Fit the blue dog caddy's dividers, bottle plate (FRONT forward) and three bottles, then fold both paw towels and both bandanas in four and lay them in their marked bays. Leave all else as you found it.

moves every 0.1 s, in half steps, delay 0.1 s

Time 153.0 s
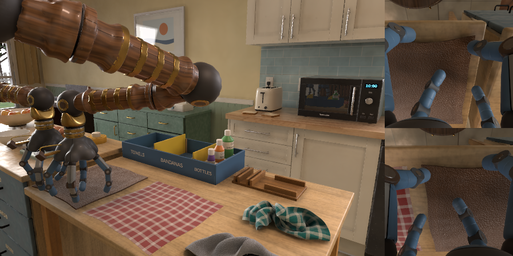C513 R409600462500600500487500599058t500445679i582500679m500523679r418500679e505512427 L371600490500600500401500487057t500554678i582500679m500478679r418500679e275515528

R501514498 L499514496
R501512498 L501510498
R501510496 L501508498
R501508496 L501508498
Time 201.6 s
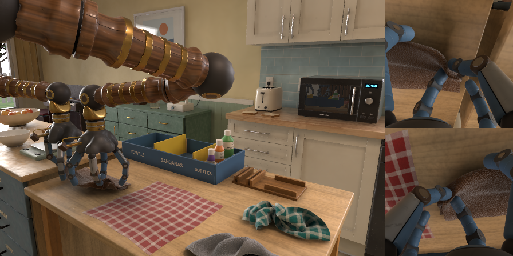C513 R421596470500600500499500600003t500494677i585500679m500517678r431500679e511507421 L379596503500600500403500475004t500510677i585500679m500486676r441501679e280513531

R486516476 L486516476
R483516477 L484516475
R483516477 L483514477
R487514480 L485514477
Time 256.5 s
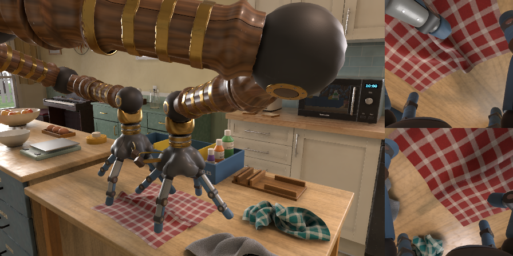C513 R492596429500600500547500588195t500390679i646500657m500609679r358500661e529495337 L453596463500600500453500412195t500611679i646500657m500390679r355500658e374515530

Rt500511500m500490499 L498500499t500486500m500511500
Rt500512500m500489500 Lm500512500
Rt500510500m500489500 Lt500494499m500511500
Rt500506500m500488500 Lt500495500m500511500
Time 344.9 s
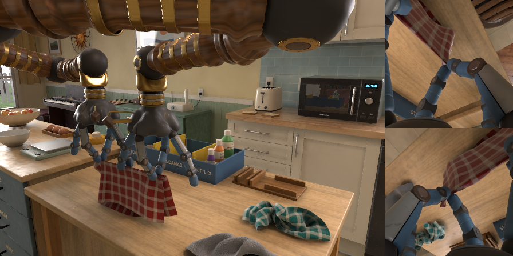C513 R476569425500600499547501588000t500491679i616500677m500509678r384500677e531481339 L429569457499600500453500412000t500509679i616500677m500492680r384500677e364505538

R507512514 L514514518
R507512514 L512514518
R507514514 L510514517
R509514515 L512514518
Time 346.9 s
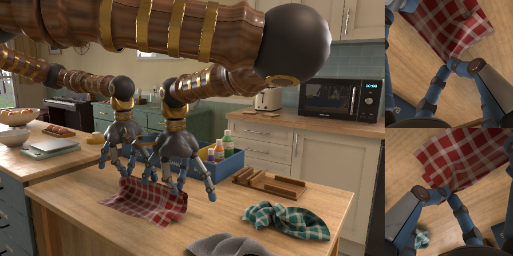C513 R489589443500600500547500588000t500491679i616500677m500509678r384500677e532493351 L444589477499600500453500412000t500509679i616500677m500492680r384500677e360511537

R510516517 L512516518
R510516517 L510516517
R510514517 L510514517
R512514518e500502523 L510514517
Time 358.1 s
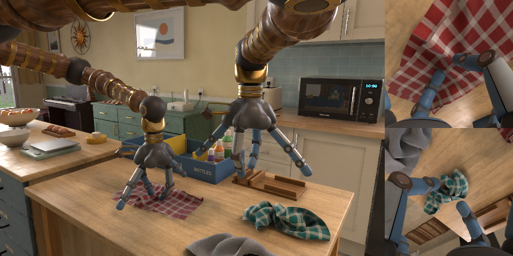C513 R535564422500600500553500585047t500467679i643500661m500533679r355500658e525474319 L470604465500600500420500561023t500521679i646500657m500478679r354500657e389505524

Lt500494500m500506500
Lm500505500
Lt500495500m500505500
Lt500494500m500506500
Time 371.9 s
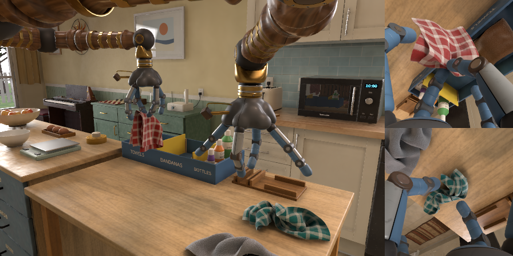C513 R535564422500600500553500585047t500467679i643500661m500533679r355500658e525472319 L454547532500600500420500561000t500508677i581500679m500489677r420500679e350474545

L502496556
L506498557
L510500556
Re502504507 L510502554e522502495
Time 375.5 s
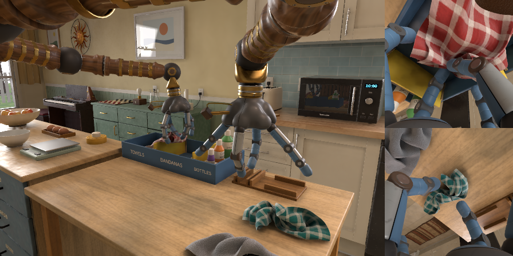C513 R535564422500600500553500585047t500467679i643500661m500533679r355500658e525472319 L488579552513599490422516560000t500508677i580500679m500489677r420500679e377496534

L511518489499500498500
L511518489497500497500
L511516489497500495500
L512516487
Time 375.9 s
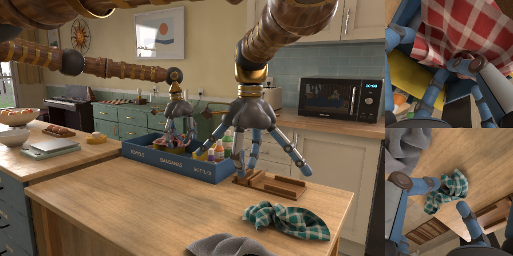C513 R535564421500600500553500585047t500467679i643500661m500533679r355500658e525472319 L490583550514598489422518560000t500508677i580500679m500489677r420500679e379498532

L511516489499500496500
L511516489
L509514490499500498500
L509512490499500498500m500512493
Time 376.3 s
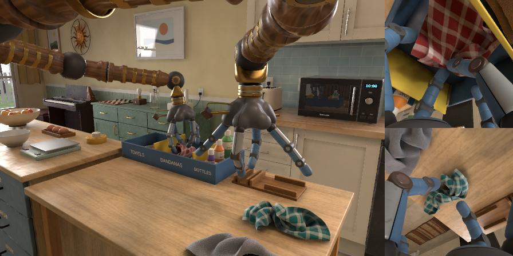C513 R535564422500600500553500585047t500467679i643500661m500533679r355500658e525472319 L494587547517598487422521560000t500508677i580500679m500489677r420500679e382501530

L504508493499500498500
L502504494
hold
hold
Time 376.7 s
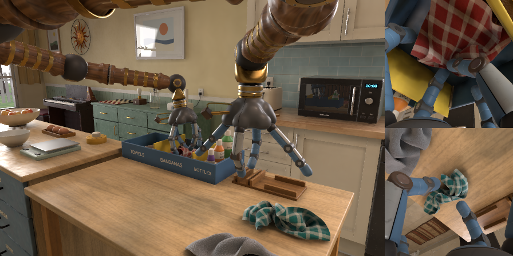C513 R535564422500600500553500585047t500467679i643500661m500533679r355500658e525472319 L496589546518597486423522559000t500508677i580500679m500489677r420500679e383503529

hold
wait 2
L499500498
L502504494
L506508491499500498500
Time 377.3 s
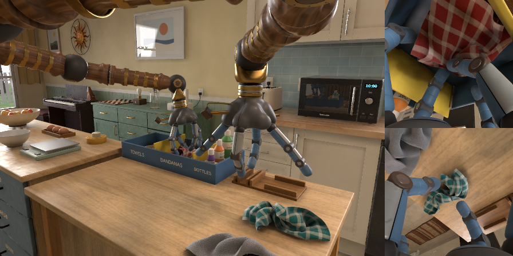C513 R535564422500600500553500585047t500467679i643500661m500533679r355500658e525472319 L496590545518597487423522559000t500508677i580500679m500489677r420500679e383503529

L506510491
L506510491
L509510490
L509510490
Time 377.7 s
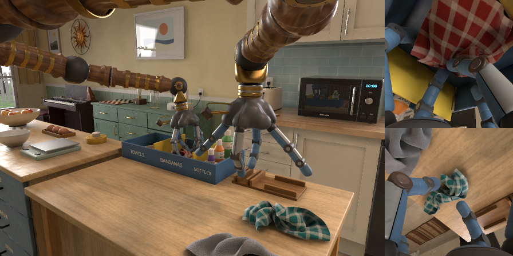C513 R535564422500600500553500585047t500467679i643500661m500533679r355500658e525472319 L499592544519597486423523559000t500508677i580500679m500489677r420500679e386505527

L509510490499500498500
L508510492
L507510489
L507510489501500498500
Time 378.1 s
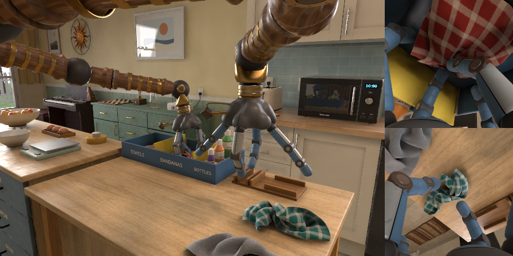C513 R535564422500600500553500585047t500467679i643500661m500533679r355500658e525472319 L501595542519597485423524559000t500508677i580500679m500489677r420500679e388506524

L509512490
L508512492
L506508491499500498500
L504506493
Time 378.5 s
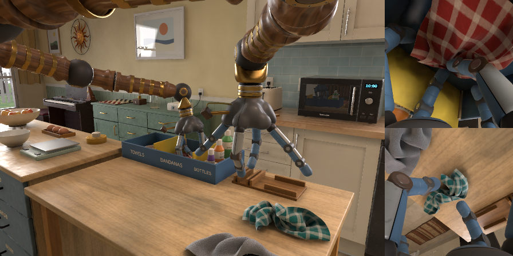C513 R535564421500600500553500585047t500467679i643500661m500533679r355500658e525472319 L504598540520597485423525559000t500508677i580500679m500489677r420500679e391508522

L502504494
L501502496
hold
hold
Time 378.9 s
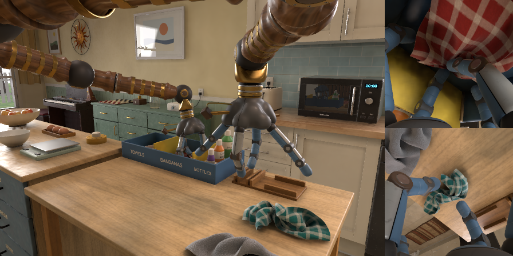C513 R535564422500600500553500585047t500467679i643500661m500533679r355500658e525472319 L505599539521597484423526559000t500508677i580500679m500489677r420500679e392509521

hold
hold
hold
L495496497
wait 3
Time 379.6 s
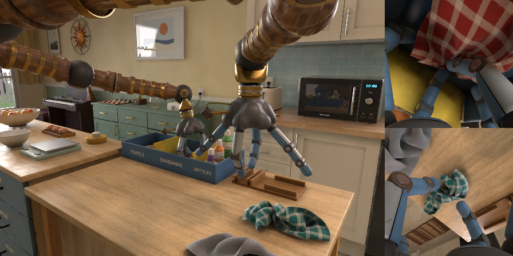C513 R535564422500600500553500585047t500467679i643500661m500533679r355500658e525472319 L505599539521597485423526559000t500508677i580500679m500489677r420500679e391509521

Lt500512502
hold
Lt500512502
Lt500512502
Lt500508500
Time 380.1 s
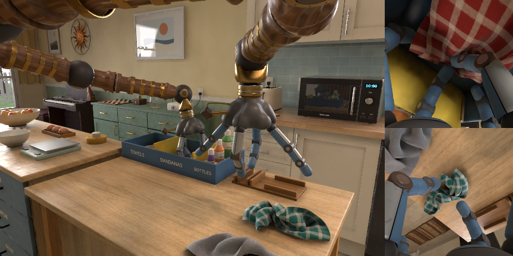C513 R535564422500600500553500585047t500467679i643500661m500533679r355500658e525472319 L505599539521597484423526559001t500520679i580500679m500500671r420500679e391509521

hold
hold
hold
hold
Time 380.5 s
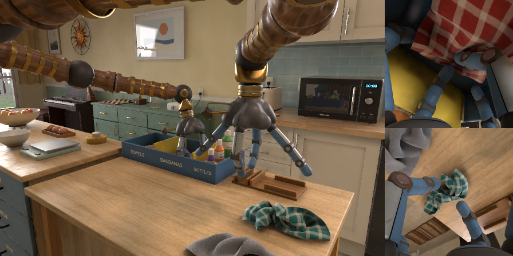C513 R535564422500600500553500585047t500467679i643500661m500533679r355500658e525472319 L505599539521597484423526559007t500527679i580500679m500500671r420500679e391509521

L496496499
L496492499e512490495
L496488499
L498484499
L496482499
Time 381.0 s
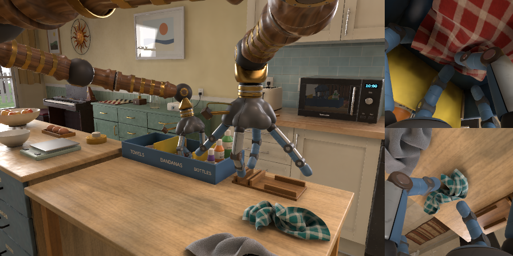C513 R535564422500600500553500585047t500467679i643500661m500533679r355500658e525472319 L505597539521597485423526559007t500527679i580500679m500500671r420500679e391507522

L496480499501500502500
L496480501
L496478499
L493470502501500502500
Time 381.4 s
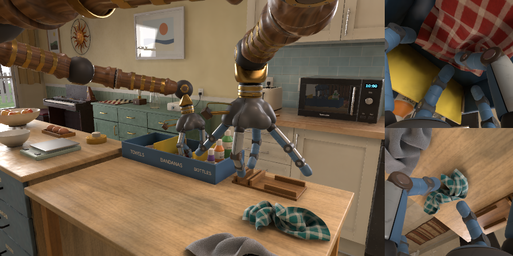C513 R535564422500600500553500585047t500467679i643500661m500533679r355500658e525472319 L505593539519597485423524559007t500527679i580500679m500500671r420500679e391505523

L491464502505500505500
L489460503505500505500
L489458503504500507500
L488456505506500508500
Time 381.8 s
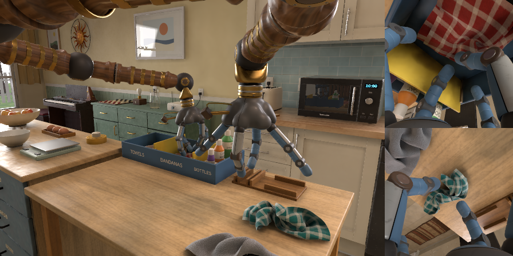C513 R535564422500600500553500585047t500467679i643500661m500533679r355500658e525472319 L503586540516598488422520559007t500527679i580500679m500500670r420500679e390501524

L489458503506500508500
L484460500506500508500e513468499
L479462494506500508500
L472462490504500507500
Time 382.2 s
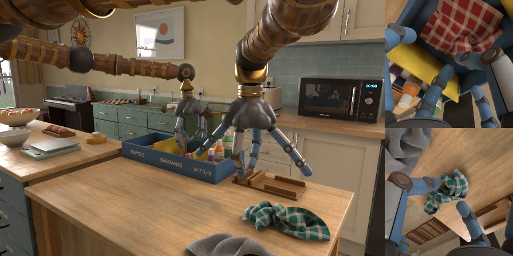C513 R535564422500600500553500585047t500467679i643500661m500533679r355500658e525472319 L500576541510599494421511560007t500527679i580500679m500500670r420500679e390493527

L463466482503500505500
L457470474503500505500
L456474472
L456478470501500504500e475486516
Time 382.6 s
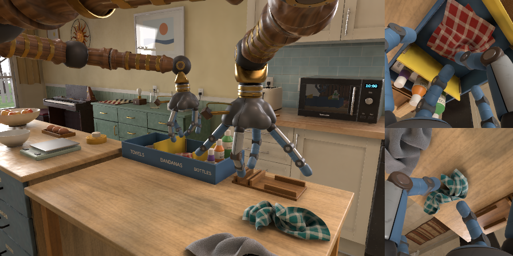C513 R535564422500600500553500585047t500467679i643500661m500533679r355500658e525472319 L492570536506600496421507560007t500527679i580500679m500500670r420500679e383489532

L456478470501500504500e477484515
L457478468501500504500e480484513
L457478468501500504500
L456478470501500504500
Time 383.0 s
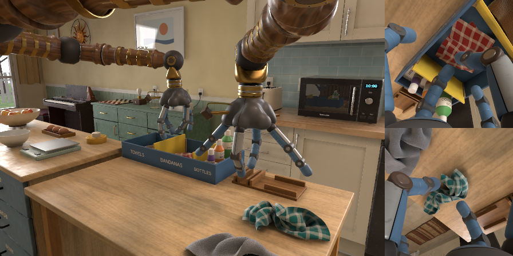C513 R535564421500600500553500585047t500467679i643500661m500533679r355500658e525472319 L483566529504600498420504560007t500527679i580500679m500500670r420500679e375485536

L458478472501500504500
L462482473501500504500
L467484477501502504500
L475488483
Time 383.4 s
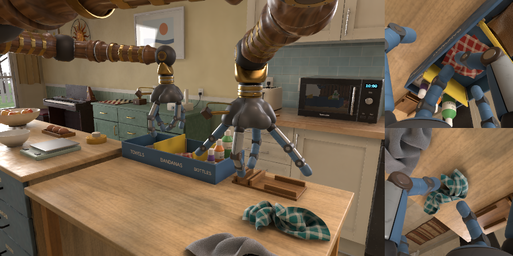C513 R535564422500600500553500585047t500467679i643500661m500533679r355500658e525472319 L475562523501600500420501561007t500527679i580500679m500500670r420500679e370483539

L484492490499500502500
L491496496
hold
hold
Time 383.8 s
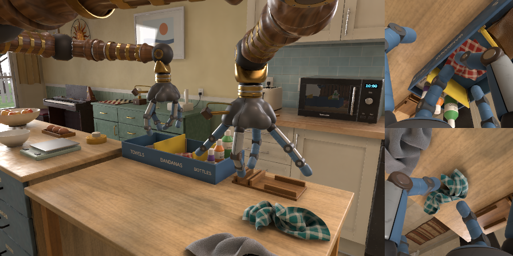C513 R535564422500600500553500585047t500467679i643500661m500533679r355500658e525472319 L473561522500600500420500561007t500527679i580500679m500500670r420500679e369483539

Lt500491501i510500500m500489507r514500500
Lt500486497i515500498m500493501r515500500
Lt500484496i516500498m500493501r514500500
Lt500481492i516500497m500493501r512500500
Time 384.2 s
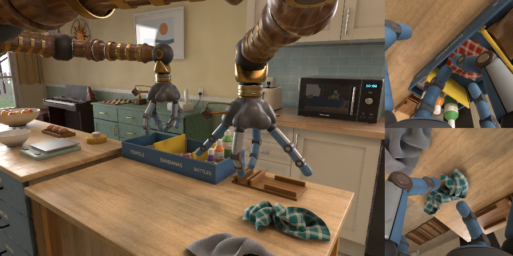C513 R535564422500600500553500585047t500467679i643500661m500533679r355500658e525472319 L473561522500600500420500561001t500514677i593500678m500494672r434500679e369483539

Lt500482492i512500498m500493501r511500500
Lt500482490i510500498m500493500r511500500
Lt500485491i508500499m500493501r508500500
Li507500499m500493500
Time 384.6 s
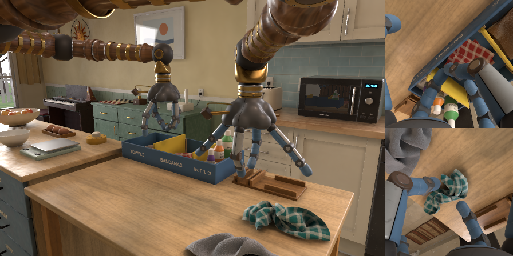C513 R535564422500600500553500585047t500467679i643500661m500533679r355500658e525472319 L473561522500600500420500561000t500498671i607500675m500483674r446500679e369483539

Lt500491493i506500499m500493500
Lt500496496i506500499m500493500
Lt500498497i506500499m500491501
Li506500499m500490502
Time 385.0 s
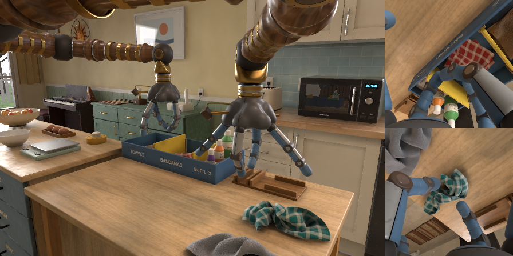C513 R535564422500600500553500585047t500467679i643500661m500533679r355500658e525472319 L473561522500600500420500561000t500490665i615500674m500473675r448500679e369483539

Lt500499498i506500498m500490502
L501500504500496500500t500498497i506500498m500489502
L503502511500492500500t500498497i506500498m500489502e512500495
L511506521500486500500t500498497i505500498m500489502e519498492
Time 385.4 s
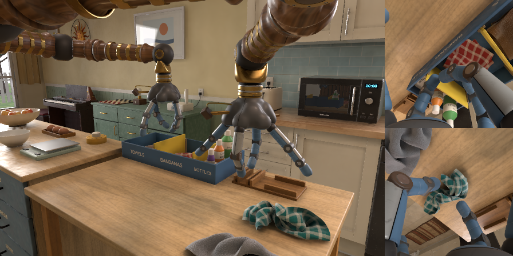C513 R535564421500600500553500585047t500467679i643500661m500533679r355500658e525472319 L474561523500600500419500558009t500488661i622500672m500460678r448500679e370482539

L517508529498480499500t500498497
L523512539498474499500t500498497
L526512544498470499500
L525514546498468501500
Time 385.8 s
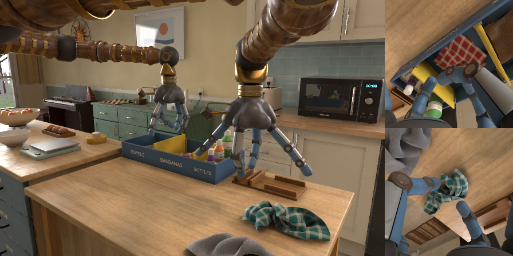C513 R535564422500600500553500585047t500467679i643500661m500533679r355500658e525472319 L479564532500600498409501542013t500486658i625500671m500453679r448500679e374484537

L527514546498468499500t500501501
L527514546500468500500e539510477
L526514544500468500500t500501502e542506476
L524518542500468500500e540510473
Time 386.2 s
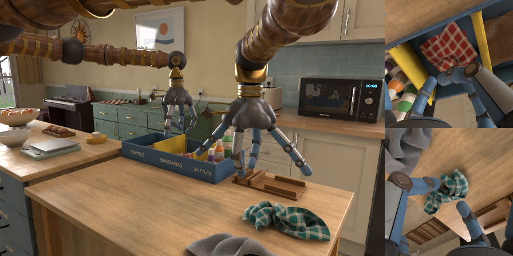C513 R535564422500600500553500585047t500467679i643500661m500533679r355500658e525472319 L486568542499600496402500518014t500487659i625500671m500453679r448500679e382486533

L523522539498468499500t500499498e541514471
L520524534501474498500e538518473
L514528526501482498500e536524474
L508530517501490498500t500500498e531522477
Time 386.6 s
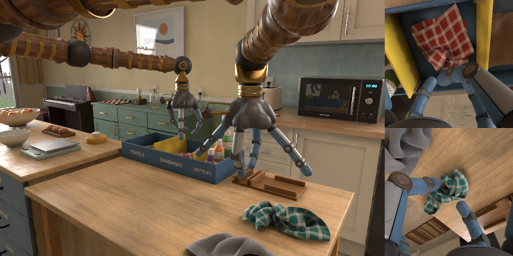C513 R535564422500600500553500585047t500467679i643500661m500533679r355500658e525472319 L490573549500600495400500500013t500486657i625500671m500453679r448500679e388489529

L503530511t500500499e522518481
L498532506
L499532504
L498532501
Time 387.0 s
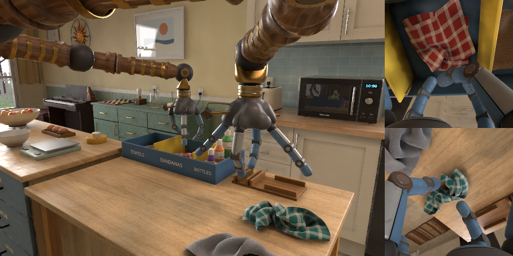C513 R535564422500600500553500585047t500467679i643500661m500533679r355500658e525472319 L491580551500600494400500497013t500486656i625500671m500453679r448500679e391493526

L496534501t500500501
L496534501
L498532501t500500502
L496528501t500501502
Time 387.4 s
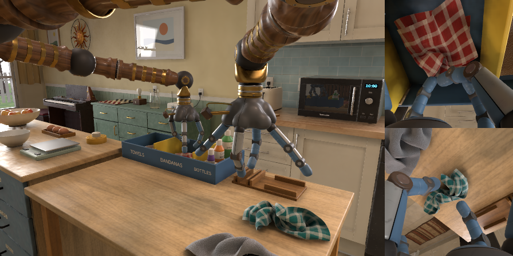C513 R535564422500600500553500585047t500467679i643500661m500533679r355500658e525472319 L492589552500600494400500497013t500486657i625500671m500453679r448500679e393498523

L496524499t500501502
L496516499t500501502
L497510497
Lt500499498
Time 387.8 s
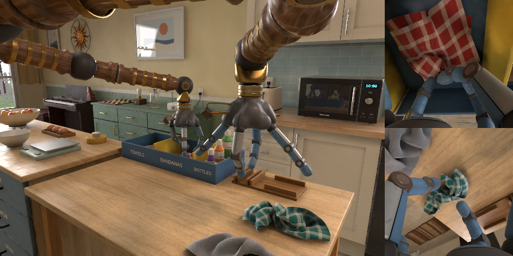C513 R535564422500600500553500585047t500467679i643500661m500533679r355500658e525472319 L492593552501600495400500497015t500487660i625500671m500453679r448500679e394501522

L496498499
hold
Lt500499498
hold
L497500497t500500499
L499502498
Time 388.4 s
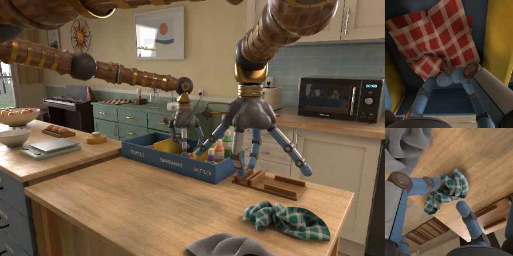C513 R535564422500600500553500585047t500467679i643500661m500533679r355500658e525472319 L492593552501600495400500497013t500485656i625500671m500453679r448500679e394501522

L499504496
L502506494t500500501
L502510494
L502510494t500501502
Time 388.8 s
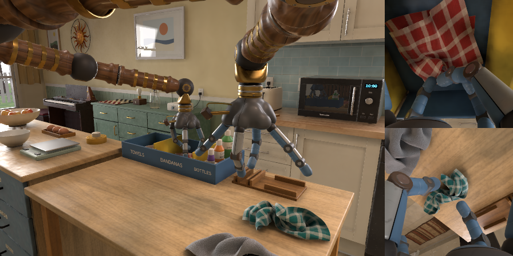C513 R535564422500600500553500585047t500467679i643500661m500533679r355500658e525472319 L493596551501600495400500497013t500486657i625500671m500453679r448500679e395502520

L500510494
L499510496t500501502
L499510498t500501502
L497508497
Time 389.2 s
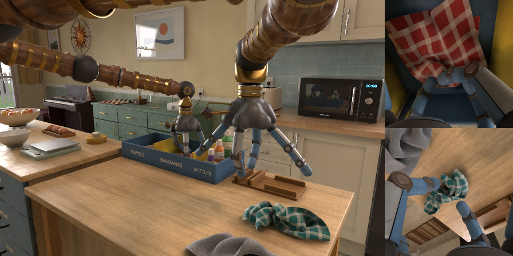C513 R535564422500600500553500585047t500467679i643500661m500533679r355500658e525472319 L494598551501600495400500497014t500487660i625500671m500453679r448500679e397503518

L497508497t500499498
L496508499
L494506498
L494506498t500499498
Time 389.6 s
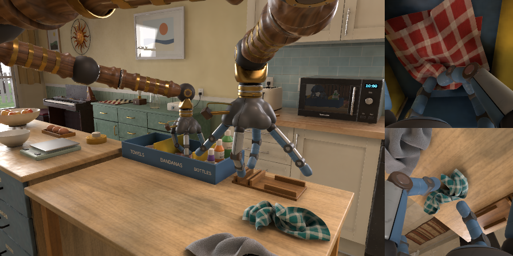C513 R535564422500600500553500585047t500467679i643500661m500533679r355500658e525472319 L494600550501600495400500497013t500486658i625500671m500453679r448500679e397505518

hold
L497502497t500500499
hold
hold
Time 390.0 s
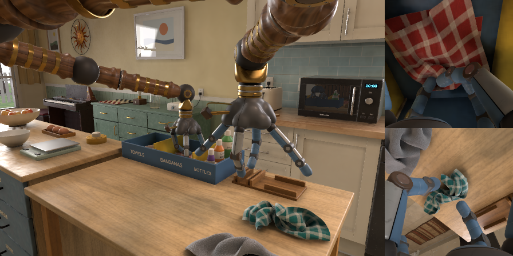C513 R535564421500600500553500585047t500467679i643500661m500533679r355500658e525472319 L494601551501600495400501497013t500485656i625500671m500453679r449500678e398505517

Lt500501501
hold
Lt500501502m500489501
Lm500484503
Lt500501502m500484502
Lt500501502m500484501
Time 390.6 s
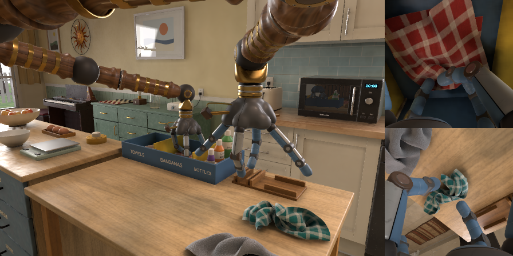C513 R535564422500600500553500585047t500467679i643500661m500533679r355500658e525472319 L494601551501600496400501497025t500487658i625500671m500442681r449500678e398505517

Lm500484501
Lt500499498m499484501
Lm499484500
Lt500499497m500484499
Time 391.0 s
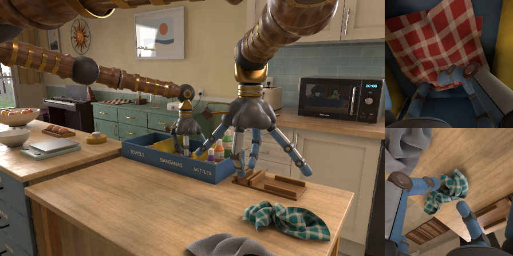C513 R535564421500600500553500585047t500467679i643500661m500533679r355500658e525472319 L494601551501600495400501497039t500487658i625500671m500428682r449500678e397505518

Lt500499498m500484499
Lm500484498
Lm500487498
Lm500489498
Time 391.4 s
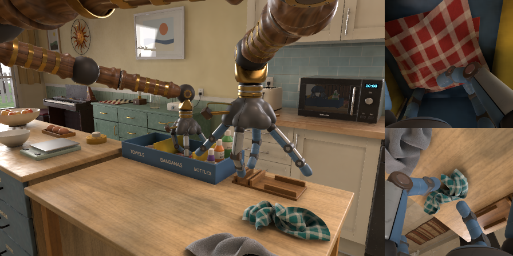C513 R535564421500600500553500585047t500467679i643500661m500533679r355500658e525472319 L494601551501600496400501497057t500485656i625500671m500408680r449500678e398505518

Lt500500501m500492499
Lm500493499
Lt500501501m500494499
Lt500501501m500494499
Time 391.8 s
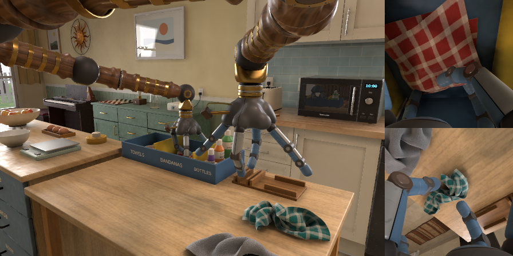C513 R535564421500600500553500585047t500467679i643500661m500533679r355500658e525472319 L494601551501600496400501497066t500486657i625500671m500400679r449500678e398505518

Lt500501502m500495500
Lt500501503
Lt500503506
hold
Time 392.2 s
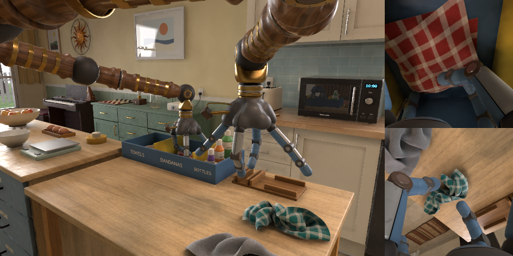C513 R535564421500600500553500585047t500467679i643500661m500533679r355500658e525472319 L494601551501600496400501497072t500487660i625500671m500395679r449500678e398505518

hold
Lt500501501
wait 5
L495498497
L495494497
L495486497e517490492
L496480499e514488493
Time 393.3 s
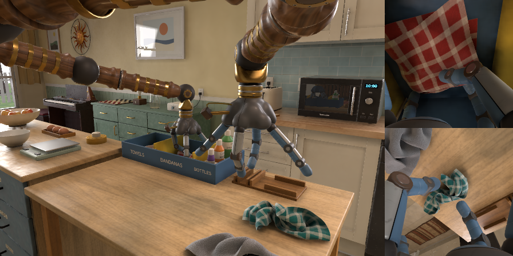C513 R535564422500600500553500585047t500467679i643500661m500533679r355500658e525472319 L494600550501600495400500497075t500490664i625500671m500395679r448500679e397504518

L496474499e507488498
L495472497
L494466498
L494464498
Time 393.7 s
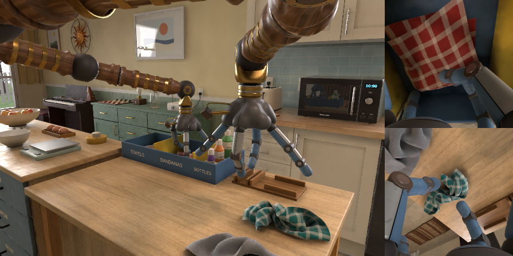C513 R535564421500600500553500585047t500467679i643500661m500533679r355500658e525472319 L494595550501600495400501497075t500490664i625500671m500395679r448500679e396501521

L495456497
L493448496
L493444494
L492444492e502472507
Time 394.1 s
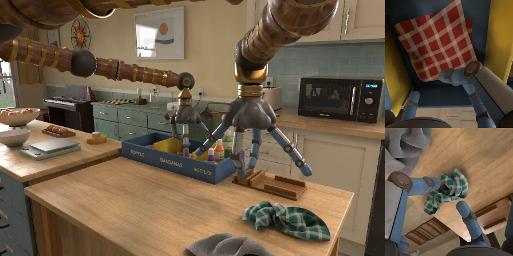C513 R535564422500600500553500585047t500467679i643500661m500533679r355500658e525472319 L493585550501600495400501497075t500490664i625500671m500395679r448500679e392496524

L490446491e498470508
L485446488
L476450475499496502500
L466454464500492500500
